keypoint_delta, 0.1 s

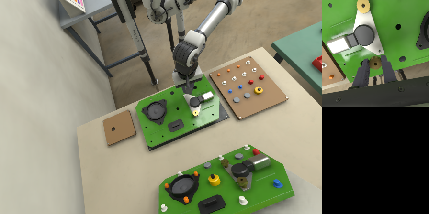R 3 603 348, 0 100 0, -97 0 -24, 25. Base. Camera 705, -18 90 40, 98 20 0

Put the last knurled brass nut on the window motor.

R488509499473500498523500506
